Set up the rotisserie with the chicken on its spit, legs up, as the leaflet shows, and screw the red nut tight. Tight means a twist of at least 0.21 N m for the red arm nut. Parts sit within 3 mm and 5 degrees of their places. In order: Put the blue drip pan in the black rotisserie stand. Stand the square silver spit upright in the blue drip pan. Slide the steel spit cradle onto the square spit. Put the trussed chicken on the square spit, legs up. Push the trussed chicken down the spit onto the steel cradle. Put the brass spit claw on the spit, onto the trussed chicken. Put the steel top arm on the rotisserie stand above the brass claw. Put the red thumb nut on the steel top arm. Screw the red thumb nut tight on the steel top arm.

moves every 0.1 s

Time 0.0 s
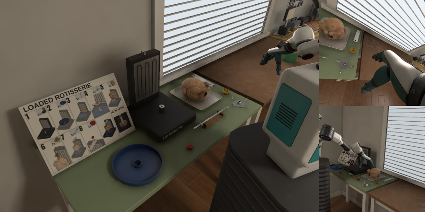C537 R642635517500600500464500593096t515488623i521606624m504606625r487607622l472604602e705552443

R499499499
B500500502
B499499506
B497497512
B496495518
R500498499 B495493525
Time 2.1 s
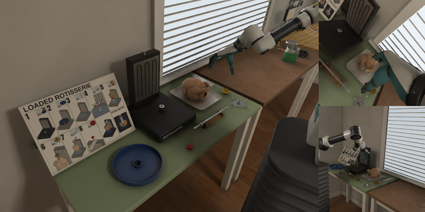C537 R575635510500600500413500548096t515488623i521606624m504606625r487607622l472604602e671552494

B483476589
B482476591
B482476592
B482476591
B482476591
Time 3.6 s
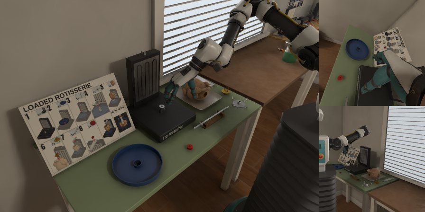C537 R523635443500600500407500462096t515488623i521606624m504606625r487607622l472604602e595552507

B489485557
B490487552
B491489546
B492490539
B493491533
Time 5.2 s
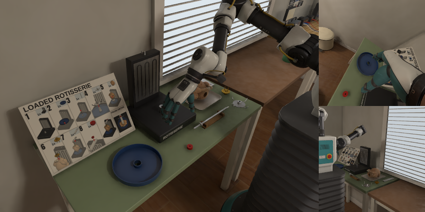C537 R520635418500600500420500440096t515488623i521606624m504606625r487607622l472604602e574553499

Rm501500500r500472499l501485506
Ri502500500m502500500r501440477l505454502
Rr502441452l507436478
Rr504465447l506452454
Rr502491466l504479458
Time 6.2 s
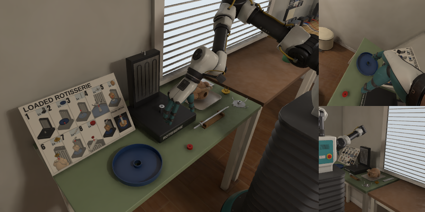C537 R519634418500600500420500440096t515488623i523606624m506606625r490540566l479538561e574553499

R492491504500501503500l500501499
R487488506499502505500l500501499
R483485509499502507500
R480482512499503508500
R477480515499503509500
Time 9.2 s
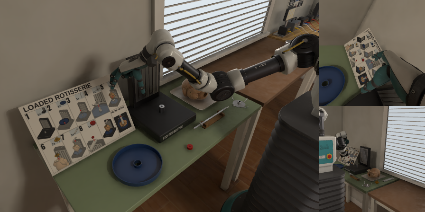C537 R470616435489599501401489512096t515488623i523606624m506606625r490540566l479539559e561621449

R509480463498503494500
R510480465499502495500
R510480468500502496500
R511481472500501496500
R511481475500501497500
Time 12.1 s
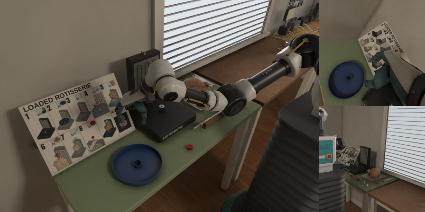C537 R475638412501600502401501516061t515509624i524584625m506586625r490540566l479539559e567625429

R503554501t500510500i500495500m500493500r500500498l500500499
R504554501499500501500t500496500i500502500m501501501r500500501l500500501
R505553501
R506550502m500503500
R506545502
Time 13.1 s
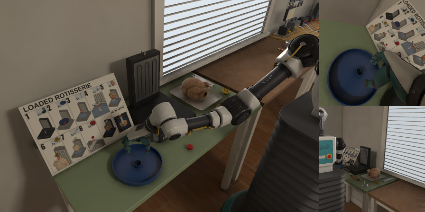C537 R478677413500600500401500516060t515509625i523584625m506584625r490540566l478539560e578641435

hold
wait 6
R500505496500499500500
R500513492
R501519490
R501519491
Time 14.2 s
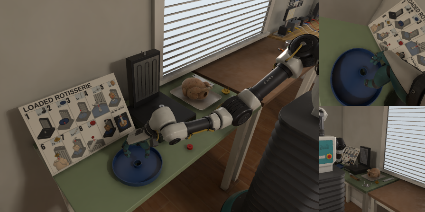C537 R477682410501600500401501515060t515509625i523584625m506584625r490540566l478539560e578640433

R501518495
R501516498
R501514500
R501511500
R502506499
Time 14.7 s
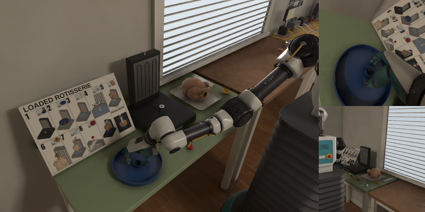C537 R477691409501600500401501515060t515509625i523584625m506584625r490540566l478539560e578640431

hold
R502498500
Rt500506500i500495500m500495500
hold
R501498500m500495500
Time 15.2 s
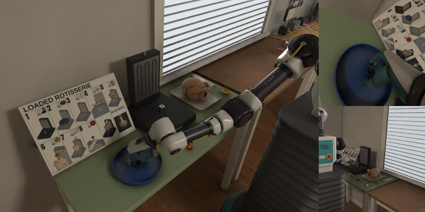C537 R477692409500600500401500515052t515513625i523580625m506581625r490540566l478539560e578640431

Rt500504500i500495500m500495500
Rt500504500i500495500m500495500
Rt500504500i500495500m500495500
Rt500504500i500495500m500495500
Rt500504500i500495500m500495500
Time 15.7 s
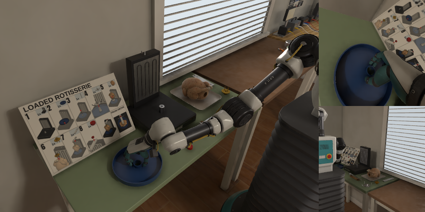C537 R477692409500600500401500515040t515519625i523574625m506574625r490540566l478539560e578640431

Rt500504500i500495500m500495500
Rt500505500i500495500m500495500
Rt500505500i500495500m500495500
Rt500501500i500497500m500495500
Rt500504499m500498499
Rt501511498i500495499m500496498r500500498l501500498
Rt501518496i499492498m500494497r500500497
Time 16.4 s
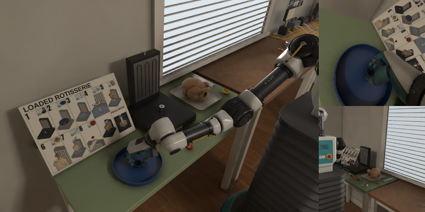C537 R477692409500600500401500515030t515523625i524568626m506567625r490540565l479539559e578640431

Rt501519495m500493497l501500497
Rt501519495i499490497m500491497r500500497l501500497
Rr500500497
Rl500500498
Rr500500497l500500498
hold
Rt502518495r500501497l500501498
R501492500
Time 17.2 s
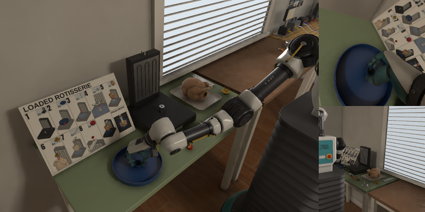C537 R477692409500600500401500515028t515524624i524567625m506567625r490540559l479540554e578640431

R501483500
R501472501r500501498l500501498
R501466502499500501500
R502462505498500501500
R503459510497500500500r499501499l500501499
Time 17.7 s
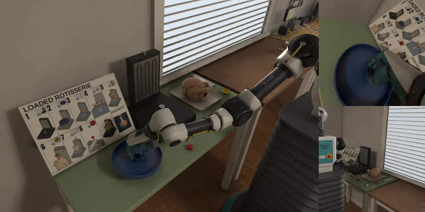C537 R477680410500600499401500515028t515524624i524567625m506567625r490542557l478541551e578640433

R504456517496500500500
R505452522494500500500
R507452523493500501500
R508455522494500501500
R508462518495500501500
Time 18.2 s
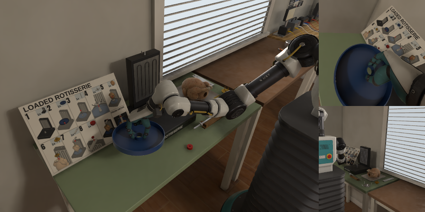C537 R479659420498599489401500515028t515524624i524567625m506567625r490542556l478542551e575641446

R506471513497500500500
R504482507498500500500
hold
R502496500
R502497500
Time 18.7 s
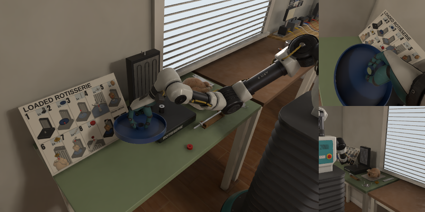C537 R481651423498599486401500515028t515524624i524567625m506567625r490542556l478542551e574639451

hold
hold
hold
B496500497
B484500487
B468501473
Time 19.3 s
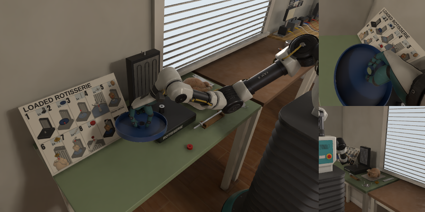C537 R483652428498599487402501518028t515524624i524567625m506567625r490542556l478542551e576639453

B454502460
B445502453
B442502451
Rt503518495i498490497r500501500 B446502454
B456502462
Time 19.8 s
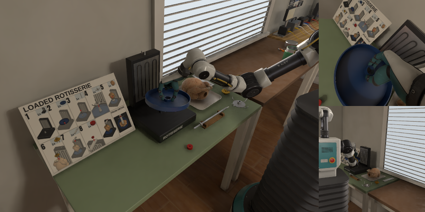C537 R512650474495599486406500533028t516524624i524567625m506567625r490543556l478542551e605640481

B473501476
hold
hold
hold
hold
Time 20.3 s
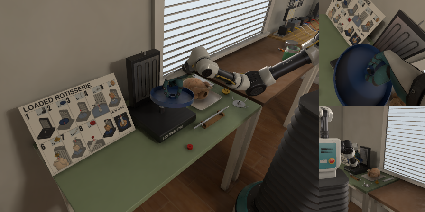C537 R515652479496599487407501536028t517524624i524567625m506567625r490543556l478542551e613639486

Rt500518495
hold
hold
hold
hold
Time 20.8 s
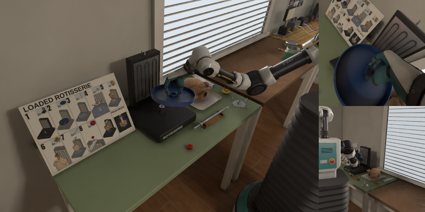C537 R516651480495599487407500536028t516524624i524567625m506567625r490543556l478542551e613639487

hold
R494505503502499499500
R486514506505498499500
R476524509507497498500
R473528510508496498500
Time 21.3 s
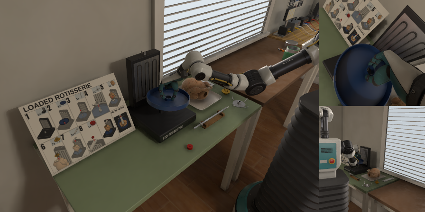C537 R509659483498600493406501533028t516524624i524567625m506567625r490543556l478542551e610637484

R477524510507497498500
R485516507506498499500
R494506503
R500500501
hold
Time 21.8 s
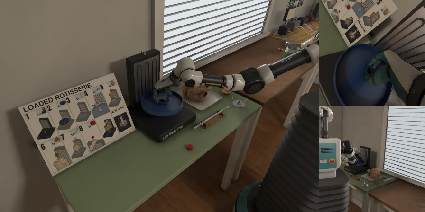C537 R503665485500600500405500530028t516524624i524567625m506567625r490543556l478542551e606632479

hold
hold
hold
Rt500518495
hold
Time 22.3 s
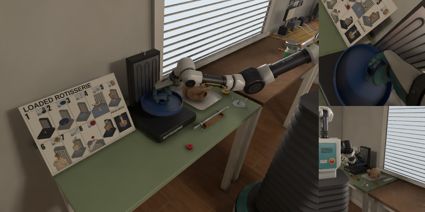C537 R503665485500600500405500530028t516524624i524567625m506567625r490543556l478542551e606632479

hold
hold
hold
R501502499501500500500
R500506498502499500500
R501507497
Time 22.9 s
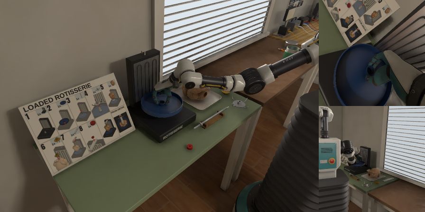C537 R503668485500600502404500530028t516524624i524567625m506567625r490543556l478542551e606632479

R501505498501500500500
R502504499
R501503499
hold
hold
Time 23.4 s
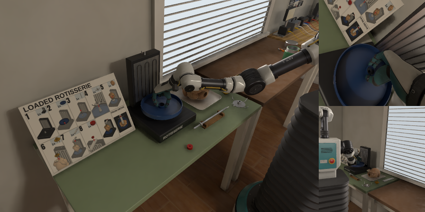C537 R503671485501600502405500530028t516524624i524567625m506567625r490543556l478542551e606632478

hold
R502497500
R502497500
R502500500
R502505500
R502509499
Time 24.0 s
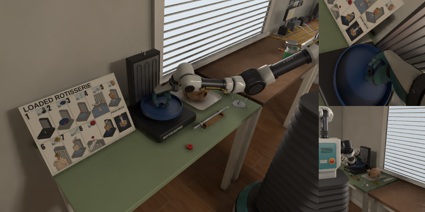C537 R503672485500600502405500530028t516524624i524567625m506567625r490543556l478542551e606633478

R502510499
R501510499
R502510500
R501506500t500509498i499495499m500496499
R502502500t501500500i500499500m500499500
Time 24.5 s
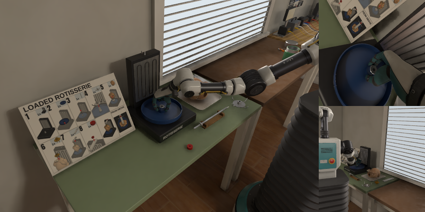C537 R503678485501600502405500530028t516524624i524567625m506567625r490543556l478542551e607633477

Rt500498500i500502500m500502500
Rt500496500i500504500m500504500
Rt500490500i500512500m500512500r500499502l500499501
Rt499485500i499517500m500517500r500500504l501497503
Rt500490500i499513500m500513500r500499504l500499504
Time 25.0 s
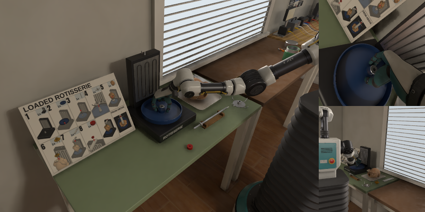C537 R503678485500600502405500530049t516514625i524578626m506578626r490542558l478541552e607633477

Rr500497504l501498504
Ri500501500r500498504l501499506
Rr500499505
hold
hold
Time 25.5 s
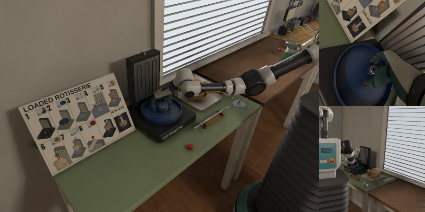C537 R503678485500600502405500530061t516509624i524585625m506585626r490540565l479539559e607633477

Rr500500501
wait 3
R501488499
R502477499
R503464499
R507461499500501500500
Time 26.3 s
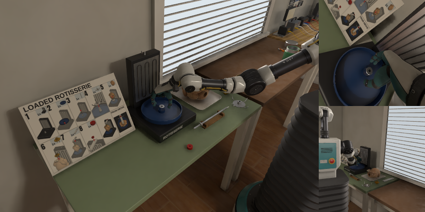C537 R503669485500600502405500530061t516509624i524585625m506585626r490540566l479539559e607633478

R516463497501504499500
R525471495501506498500
R527481495501506498500t499500500
R521488496501505499500
R512495498500503499500
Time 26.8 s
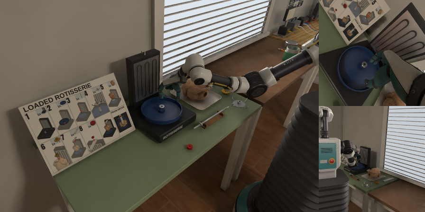C537 R513658483502600503408500538061t515509624i524585625m506585626r490540566l479539559e610637480

R505497499
hold
hold
hold
R502493499e499494500
R501484499e500485500
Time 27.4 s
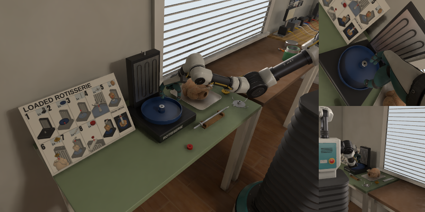C537 R514658483503600503408501539061t515509624i524585625m506585626r490540566l479539559e610637480

R501475499e500476500
R502471500e500472500
R502471500e499472500
R501475500e500474500
R501477499e500476500
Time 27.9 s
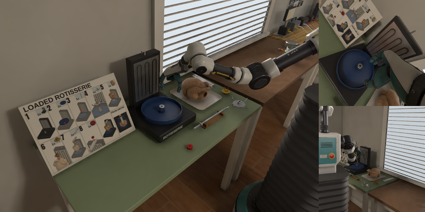C537 R514645483503600503408501539061t515509624i524585625m506585626r490540566l479539559e610625479

R501478499e500477500
R502482499e501480501
R502490499e502486501
hold
hold
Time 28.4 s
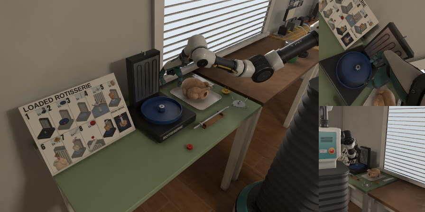C537 R514638483502600503408501539061t515509624i524585625m506585626r490540566l479539559e611616479

hold
hold
hold
R511504500501502500500t500511500i500490500m500489500
R522512500501505500500t500512500i500488500m500488500
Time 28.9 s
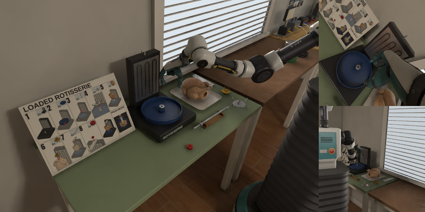C537 R515639483503600503408501539057t515510624i524583626m506583626r490540566l479539559e612618479

R536522500500509500500t500511500i500489500m500489500
R544526501500511501500t501504499i500498499m500498499
R550530502500511501500t500502500i500498500m500498500
R551530502500511501500t500502499i500497499m500497499
R552529502500512501500t501509499i499493500m500493499r500500498l500501498
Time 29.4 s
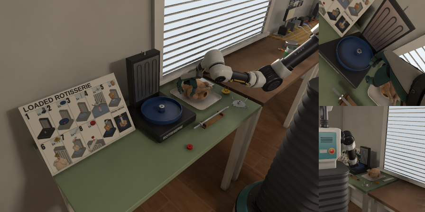C537 R536653484501600503416499555036t515521624i524572625m506572625r490540566l479539559e630633485

R552528502500512501500t500502500i500499500m500499500r500500501l500501500
R553527503499511500500t500499501i500502501m500502501r500500501l500500501
R553526504499511500500
R552524505499511500500
R548522504499510500500
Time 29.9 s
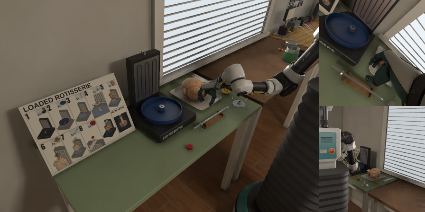C537 R562668486500600502429499570034t515523625i523572626m506572626r490540566l479539560e654643490

R537516502499507500500t500499500
R526511501499505500500
R513505500
hold
hold
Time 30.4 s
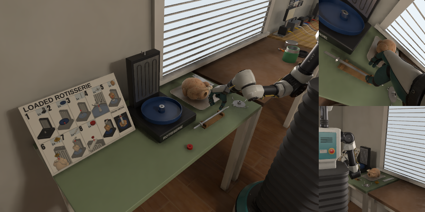C537 R574673487500600500435500576035t515522624i523572626m506572626r490540566l479539560e665645492

hold
hold
hold
R499499499
hold
hold
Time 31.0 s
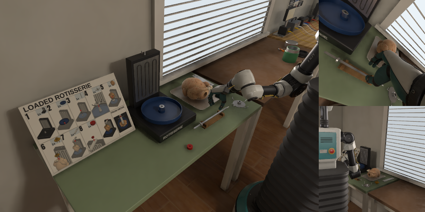C537 R573673487500600500435500576035t515522624i523572626m506572626r490540566l479539560e664645492

hold
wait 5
R497506495
R494513492
R492519489
R492521490
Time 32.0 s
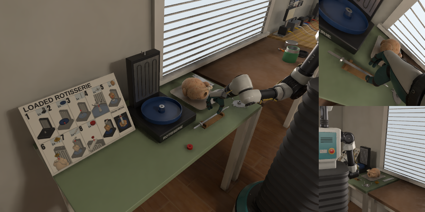C537 R570679485500600500435500576035t515522624i523572626m506572626r490540566l479539560e663645488

R494520493
R497518496
R500515498
R501513499
R501507499
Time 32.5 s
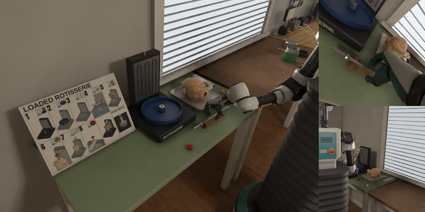C537 R569688483500600500434500576035t515522624i523572626m506572626r490540566l479539560e663646485

hold
R501499499
Rt500506500i500494500m500494500
hold
Ri500493500m500494500
Rt500505500i500493500m500494500
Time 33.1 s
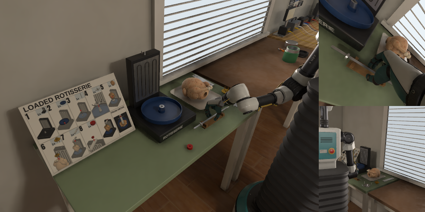C537 R569688483500600500435500576024t515527625i524566626m506566626r490540566l479539560e664646485

Rt500504500i500494500m500494500
Rt500504500i500493500m500494500
Rt500504500i500493500m500494500
Rt500505500i500493500m500494500
Rt500505500i500493500m500494500
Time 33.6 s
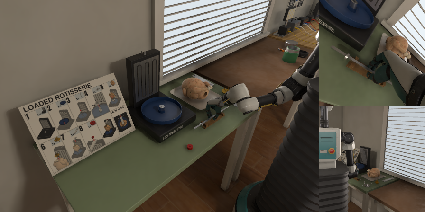C537 R569688483500600500435500576009t515533625i524556626m506557626r490540566l479539560e664646485

Rt500505500i500499499m500494499
Rt500503499i499496498m500498499
R500499499t500508497i499494497m500497497r500500498l500500498
Rt501513495i498491497m500495496r500500497l501500497
Rt501515495i498491497m500494497
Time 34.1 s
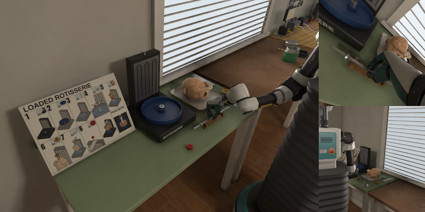C537 R569689483500600500435500576004t515535624i524554626m506554625r490540565l479539558e664646485

Rr500500497l501501497
Rr500500497
Rl501500498
Rr500500497l500500498
hold
Rr500501497l500500498
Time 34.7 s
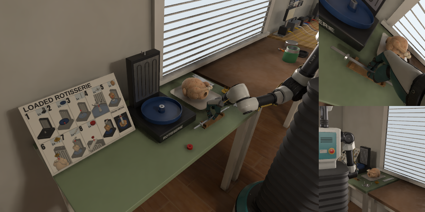C537 R569689483500600500435500576003t515535624i524554626m506554625r490540560l479540554e664646485

R501493499
R501483499t502515495r500501498l500501498
R500474500
R498470501501499501500
R493470503503498501500r500501499l500501499
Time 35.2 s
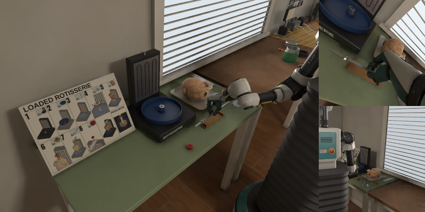C537 R569680484500600501434499575003t515535624i524553626m507554625r490541557l478541552e662645486

R486470507506496501500
R479471511510493502500
R472472515513490503500r499501499
R470475516516489504500
R470476514517489504500
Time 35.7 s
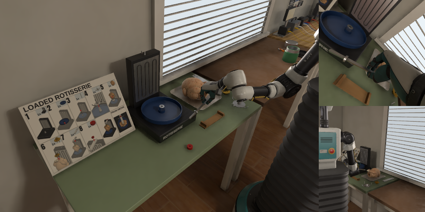C537 R558667491495598518425484565003t515535624i524553626m507554625r490542556l478541551e654643488

R472478511517489504500
R474479508516489504500
R476481505516488504500
R478483503517488503500
R479484501517488502500
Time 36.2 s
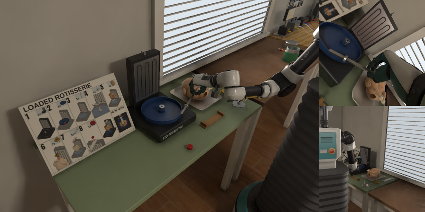C537 R544657496483588543416464541003t515535624i524553626m507554625r489543556l478542551e647641487

R480484498517489502500
R480484496517489502500
R481485494516488501500
R482485493516488500500
R483484493517489500500
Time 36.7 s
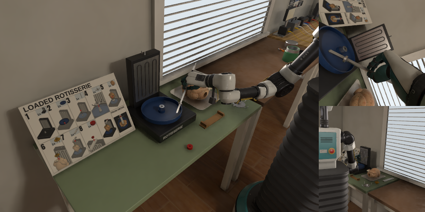C537 R533650495471572563411455511003t515535624i524553626m507554625r489543556l478542551e643640485

R484485492518489500500
R484485491517489500500
R484485490517490499500
R484484490518490499500
R485485490518490499500
